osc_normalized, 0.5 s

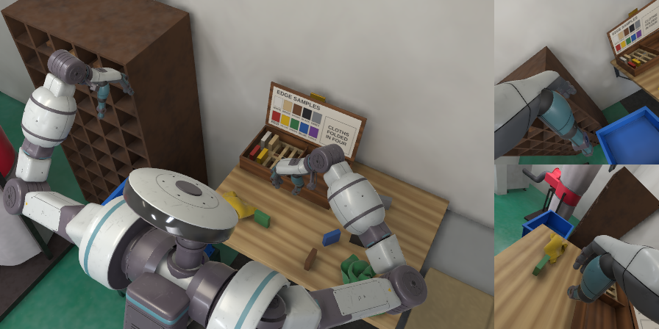R 633 7 150, 3 4 -100, 0 100 4, 44, tips 21 25 154, 30 90 155, 6 90 155. L 481 609 391, 0 0 -100, -100 0 0, 119, tips 21 14 152, 30 -130 154, 6 -130 154. Base. Camera -326 -427 1524, 54 34 -77, 52 -85 -1

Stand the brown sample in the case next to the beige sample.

[-0.431, -0.525, -0.010, -0.023, 0.014, 0.002, 0.26, 0.000, 0.000, 0.000, 0.000, 0.000, 0.000, 0.000, 0.000, 0.000, 0.000, 0.000, 0.000, 0.000, 0.000, 0.000, -1.00, 0.000, 0.000, 0.000, 0.000, 0.000, 0.000, 0.000, 0.000, 0.000, 0.000, 0.000, 0.000]
